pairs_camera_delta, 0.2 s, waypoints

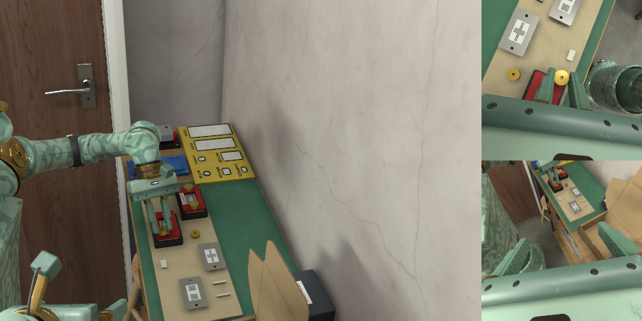R -226 208 774, 12 3 99, 99 -5 -11, 110. L -188 156 1312, 20 98 8, -89 21 -39, 22. Base. Camera 970, 6 -82 -58

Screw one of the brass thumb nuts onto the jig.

R: position x=+0 y=+0 z=+0 rotation rx=+0.0 ry=+0.1 rz=-0.1 | L: position x=-6 y=-50 z=+50 rotation rx=+1.1 ry=-14.0 rz=-9.8 grip=-4 | base forward=+0 left=+0 turn_left=+0.0
